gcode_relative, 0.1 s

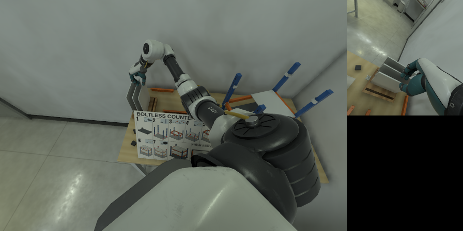R 606 -255 255, -3 -3 -100, 76 65 -5, 14, tips 15 32 124, 24 61 125, 6 61 125, -10 40 66, -22 39 60. Base. Head -38 57. Camera 47 -48 809, 42 -33 -84, -62 -78 0

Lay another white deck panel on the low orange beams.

G91 G1 X0.2 Y-0.1 Z-7.9 A0.0 B0.0 C0.0 S14.0
